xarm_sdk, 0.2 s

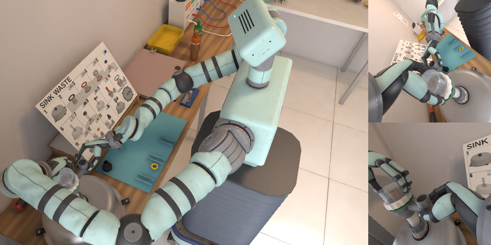R 467 342 1007, 0 91 -42, 100 0 0, 24, tips 13 17 104, 18 53 105, 4 55 105. L 465 421 1059, -1 0 -100, -23 97 0, 65, tips 12 0 104, 20 -78 106, 5 -78 105. Base. Camera 30 681 1839, 19 -61 -77, -93 -37 6
right.set_servo_cartesian([467.3, 341.7, 1006.8, -179.5, -65.0, 89.5])
right.set_gripper_position(254)
right.move_thumb(13.4, 17.3, 104.4)
right.move_index(17.8, 52.9, 105.3)
right.move_middle(3.9, 55.0, 105.1)
left.set_servo_cartesian([465.0, 421.3, 1058.7, 179.7, -0.3, -166.9])
left.set_gripper_position(685)
left.move_thumb(12.4, -0.4, 104.4)
left.move_index(20.2, -78.1, 105.6)
left.move_middle(4.7, -77.9, 105.5)
base.move(0.0, 0.0, 0.0)

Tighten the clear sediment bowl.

right.set_servo_cartesian([466.9, 341.7, 1007.0, -179.5, -65.0, 89.5])
right.set_gripper_position(96)
right.move_thumb(14.6, 30.2, 101.6)
right.move_index(17.3, 44.4, 102.6)
right.move_middle(4.0, 51.0, 103.5)
left.set_servo_cartesian([464.4, 421.4, 1058.7, 179.7, -0.1, -144.3])
left.set_gripper_position(758)
left.move_thumb(13.1, 2.8, 104.3)
left.move_index(20.1, -80.9, 105.5)
left.move_middle(4.7, -81.3, 105.4)
base.move(0.0, 0.1, 0.0)
